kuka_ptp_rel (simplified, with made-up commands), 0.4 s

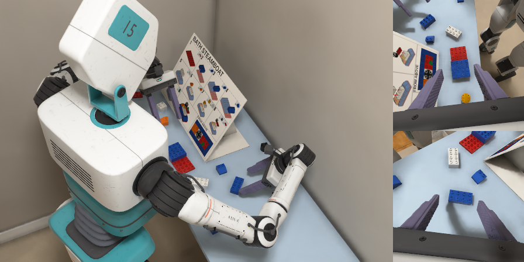R joints 37 33 -30 74 -100 100 -93, 458 -192 65, -24 56 -80, 92 39 0, 86. L joints 41 45 -38 103 -89 92 -62, 410 149 155, -15 -54 -83, -97 26 0, 69. Torso joints 388. Base. Camera -416 -739 1433, 50 45 -74, 69 -72 2

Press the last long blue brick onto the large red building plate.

R: PTP_REL {A1 -0.43, A2 -0.91, A3 -0.64, A4 -0.40, A5 -0.90, A6 -1.20, A7 0.15}
L: PTP_REL {A1 0.01, A2 0.00, A3 0.01, A4 -0.07, A5 0.02, A6 0.01, A7 -0.06}
